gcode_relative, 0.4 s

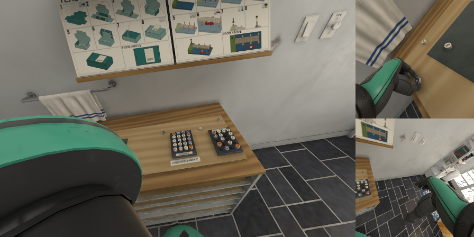R 482 -73 1280, 0 0 -100, 100 0 0, 96, tips 15 -12 123, 21 106 124, 4 106 125, -13 107 122, -28 104 102. L -48 819 776, -1 1 -100, -86 -51 0, 7, tips 15 -31 125, 15 -63 126, 6 -43 74, -10 -40 66, -21 -39 59. Base. Head 43 34. Camera 129 60 1283, 51 56 -65, 67 -73 -10

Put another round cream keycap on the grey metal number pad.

T2 G91 G1 X23.8 Y-1.5 Z19.8 A0.0 B0.0 C1.0 S0.0
T2 M100 (thumb) 0.9 -4.4 -1.4
T2 M100 (index) 0.8 1.9 -1.4
T2 M100 (middle) 0.0 -0.1 -2.8
T2 M100 (ring) 0.0 0.0 -3.2
T2 M100 (little) 0.5 -0.1 -1.7
